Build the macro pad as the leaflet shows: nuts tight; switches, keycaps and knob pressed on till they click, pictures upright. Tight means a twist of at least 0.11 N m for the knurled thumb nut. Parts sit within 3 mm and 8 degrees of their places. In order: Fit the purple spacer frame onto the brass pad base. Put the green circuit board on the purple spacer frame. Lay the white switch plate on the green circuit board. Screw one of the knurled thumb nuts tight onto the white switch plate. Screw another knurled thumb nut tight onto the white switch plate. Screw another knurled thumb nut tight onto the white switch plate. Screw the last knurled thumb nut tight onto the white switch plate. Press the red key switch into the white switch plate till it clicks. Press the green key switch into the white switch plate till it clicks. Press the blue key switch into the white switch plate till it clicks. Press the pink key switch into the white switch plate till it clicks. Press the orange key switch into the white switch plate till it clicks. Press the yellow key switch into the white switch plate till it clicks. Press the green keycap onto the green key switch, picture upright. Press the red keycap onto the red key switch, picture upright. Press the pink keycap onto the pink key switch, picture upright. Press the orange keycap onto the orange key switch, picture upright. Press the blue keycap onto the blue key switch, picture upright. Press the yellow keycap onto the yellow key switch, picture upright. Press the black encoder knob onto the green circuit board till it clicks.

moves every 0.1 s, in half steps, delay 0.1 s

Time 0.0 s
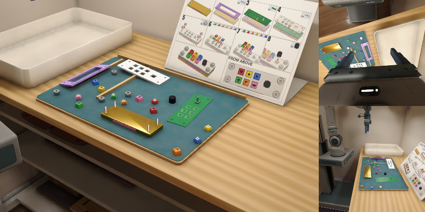C531 R405586546501600501432500573110e367512468

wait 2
R504502500500498500500
R513504499500492500500
R522506498500488500500
R528508497500484500500
R536510495500478500500
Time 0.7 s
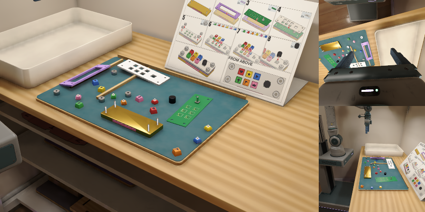C531 R408587546500600501429500570110e368512469

R546514492499474498500
R554516489499470498500
R559518486500466500500
R564520483500462500500
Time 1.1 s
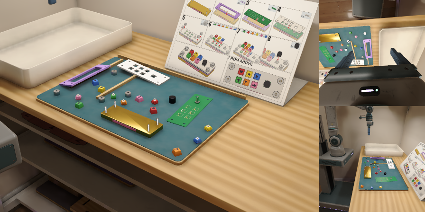C531 R417590544501600500417501556110e370512471

R570522477498460501500
R574524473497456499500
R579526468500454500500
R579528461500452500500
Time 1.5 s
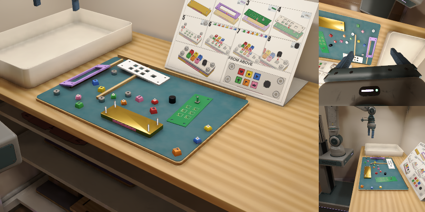C531 R431594540500600499405501531110e375512476

R579528453500450500500
R579530449500448500500e536504509
R578530443500450500500e541504503
R582532434500446500500e546506499
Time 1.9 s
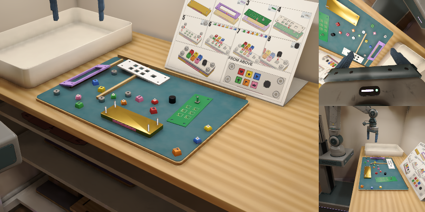C531 R446600531500600499400500499110e381513479

R585536424500442500500e547508498
R572532430500448500500e541508495
R557528434500452500500
R554528434500456500500
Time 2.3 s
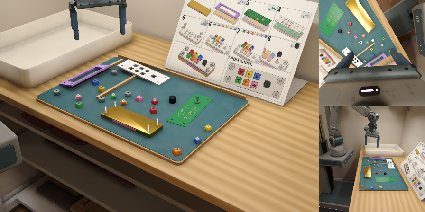C531 R461606517500600499407500463110e390514479

R549526434500460500500
R541524439500462500500
R534522443500466500500
R530520448502470499500e524506481
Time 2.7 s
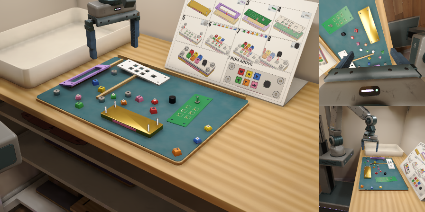C531 R471612504500600499422500437110e396516477

R524516454502474499500
R517512462500480500500
R512510472500484500500
R509508481500490500500
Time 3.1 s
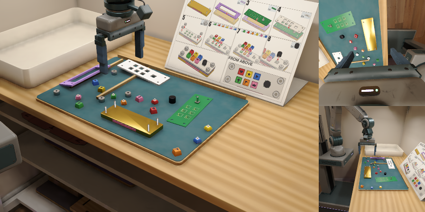C531 R476615494500600500435500424110e400517474

R505504488500494500500
hold
hold
hold
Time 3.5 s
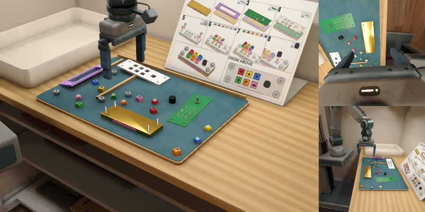C531 R477616492500600500439500420110e402517473

hold
R500506500
R500518500e501518497
R500534500e501536497
R500548500e502548499
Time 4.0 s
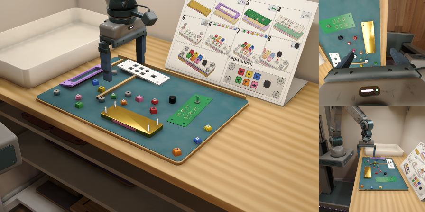C531 R477619492500600500439500420110e402518473

R500556500e505548501
R500554500e503546501
R500548500e500546500
R500542500e497546499
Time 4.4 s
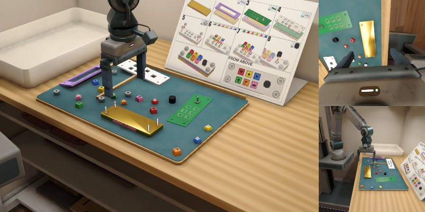C531 R477630492500600500439500421110e403528473

R500544500e500546500
R500544500e500544500
R500538500e497542499
R500528500e493538500
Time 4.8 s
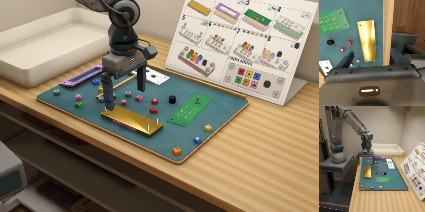C531 R477639492500600500439500421110e402537473

hold
hold
hold
hold
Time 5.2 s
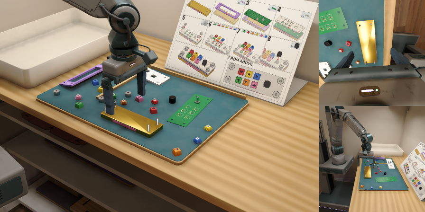C531 R477641492500600500439500421110e401542473

hold
R495492508500506500460
R487486521500516500460
R471488549500532500460
R457496574500548500489
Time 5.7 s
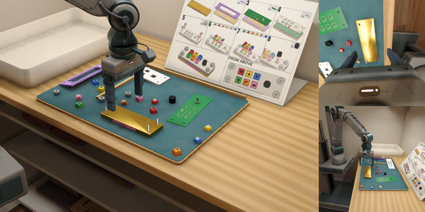C531 R476640494500600500436500424074e400541474

R448500593500562500500
R443498601500568500500
R441500604500570500500
R442500603500570500500
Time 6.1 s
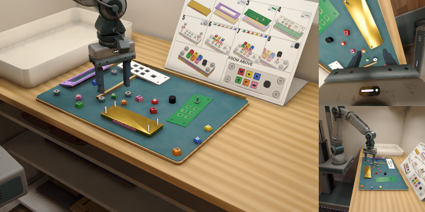C531 R466639511500600500411500454063e396540478

R442500603500570500500
R441500602501570502500
R441500602501570502500
R442502603500570500500
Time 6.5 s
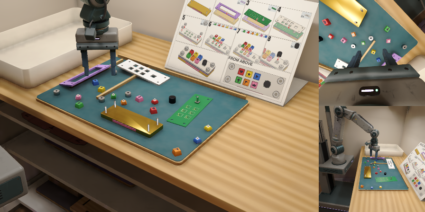C531 R455639532500600500400500501063e394540483

R445514600500566500500
R449528590500562500500
R460542570500550500500
R471548549500534500500
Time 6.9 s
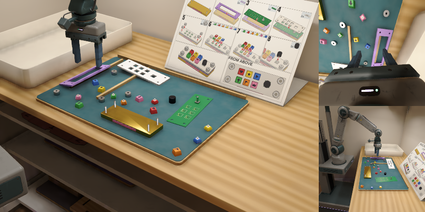C531 R444642553500600500411500546063e396542491

R485540525501518502500
R495524508
R500512500
R500508500500502500500
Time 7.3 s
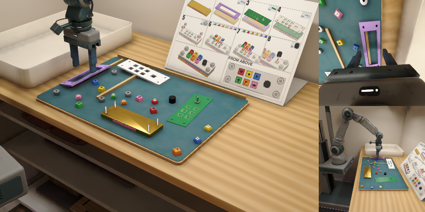C531 R440649559500600500420500560063e399545497

hold
R500502500
hold
hold
